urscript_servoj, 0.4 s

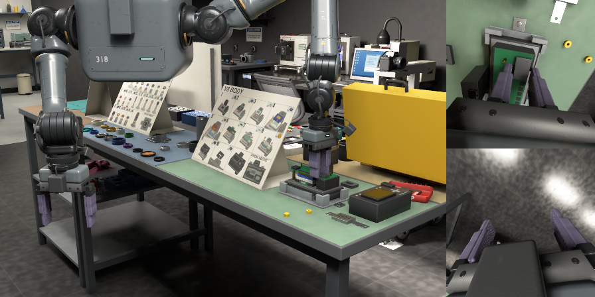R joints 25 -9 -30 83 15 -110 16, 511 -10 957, 0 0 -100, 0 -100 0, 94. L joints 5 123 -73 127 -19 -2 -34, 130 552 966, 0 1 -100, 72 -69 0, 29. Torso joints 681. Base. Camera 1501 492 1393, -96 -15 -26, -15 99 -2
servoj([0.4370, -0.1559, -0.5236, 1.4550, 0.2652, -1.9203, 0.2878]) # right
rq_move(0) # right
servoj([0.0943, 2.1381, -1.2794, 2.2098, -0.3384, -0.0397, -0.5901]) # left
rq_move(177) # left
set_torso([0.681])
set_base([0.000, 0.000, 0.0000])

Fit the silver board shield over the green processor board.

servoj([0.1030, 2.1796, -1.2723, 2.2313, -0.3453, -0.0166, -0.5829]) # left
set_base([0.000, 0.000, 0.0001])
